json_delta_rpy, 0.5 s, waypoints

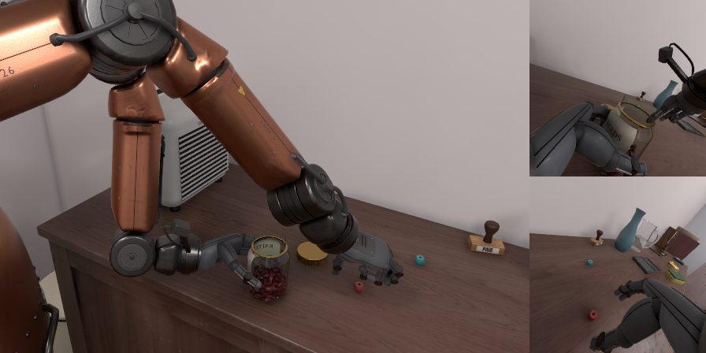R 661 -120 56, 19 29 -94, 83 -56 0, 68, tips 12 -1 105, 20 79 105, 6 80 105, -8 34 55. L 529 -41 50, 60 -75 -27, -78 -62 0, 73, tips 13 4 104, 18 -82 105, 3 -82 105, -11 -82 102. Camera 256 -577 527, 39 80 -46, 91 -42 4

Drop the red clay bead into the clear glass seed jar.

{"right": {"position": {"x": 6.9, "y": 9.9, "z": -20.0}, "rotation": {"roll": -0.1, "pitch": 0.1, "yaw": 0.0}, "grip": 0.54, "thumb": {"thumb_x": 0.0, "thumb_y": 13.0, "thumb_z": 0.1}, "index": {"index_x": 0.0, "index_y": -12.8, "index_z": 0.0}, "middle": {"middle_x": 0.0, "middle_y": -13.6, "middle_z": 0.0}, "ring": {"ring_x": 0.0, "ring_y": 0.0, "ring_z": 0.1}}, "left": {"rotation": {"roll": -0.4, "pitch": 0.2, "yaw": -0.4}, "grip": 0.91, "thumb": {"thumb_x": -0.2, "thumb_y": 0.8, "thumb_z": 0.0}, "index": {"index_x": 0.1, "index_y": -0.1, "index_z": 0.0}, "middle": {"middle_x": -0.1, "middle_y": 0.3, "middle_z": 0.0}, "ring": {"ring_x": 0.0, "ring_y": 0.2, "ring_z": 0.0}}}
